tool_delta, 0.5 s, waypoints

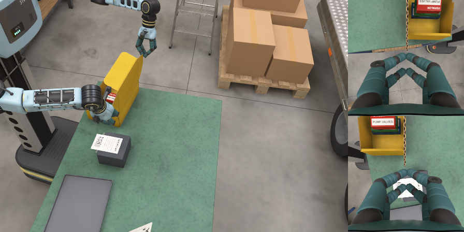R -210 954 735, 10 94 33, 96 1 -29, 0, tips 18 -4 130, 19 9 131, -19 7 131, -19 -7 130. L -86 953 1142, -11 94 -33, -96 -1 29, 0, tips 19 7 130, 19 -7 130, -19 -7 129, -19 7 130. Base. Camera 1135, 4 78 62, 100 -6 0

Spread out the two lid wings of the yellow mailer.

R510479504492501497500t500501500i500495499m500497499r500502499 L510521504507501504500t500475483i500535472m500535473r500465472 B500500500
